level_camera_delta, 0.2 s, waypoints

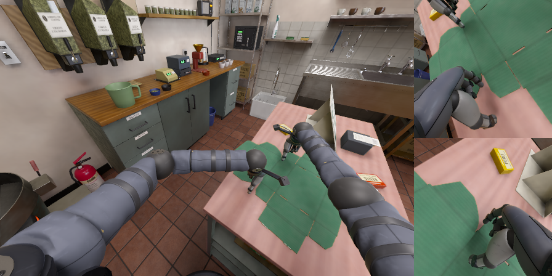R 429 562 532, -11 98 -18, 53 21 82, 48, tips 15 4 124, 15 90 125, 6 44 75, -10 40 66, -21 39 60. L 210 561 340, -15 98 -15, -67 -21 -71, 43, tips 15 -7 124, 15 -86 125, 6 -44 73, -10 -41 66, -22 -39 59. Base. Camera 597, 0 64 77, 100 0 0

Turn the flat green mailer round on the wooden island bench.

R499502501500499500499t499500500i500500500m500500501r500500500l501500500 L500503500500500500504t500503499i500497499m500500500r500500499l500500501 B500500500
